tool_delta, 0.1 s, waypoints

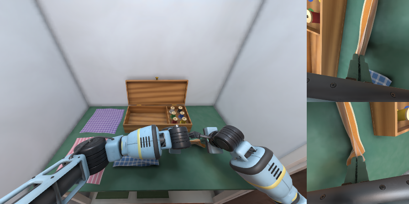R 273 517 310, 0 88 47, -1 -47 88, 1. L 93 514 310, -1 88 47, 0 47 -88, 2. Base. Head 0 38. Camera 609, 0 62 79, 100 0 0

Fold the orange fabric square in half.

R500500500501500500499 L500498500499500500499 B500500500 E499500
